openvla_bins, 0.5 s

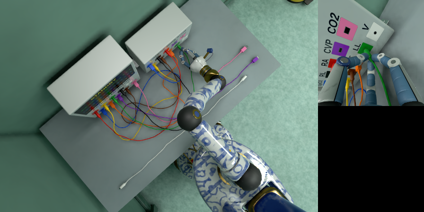R 127 -285 1251, -64 -69 35, 20 30 94, 8, tips 0 -15 147, 9 5 147, -9 6 147. Base. Camera 1274, 0 -8 -100

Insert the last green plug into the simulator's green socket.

124 123 125 129 128 128 8 128 142 120 111 118 114 147 116 114 128 128 128
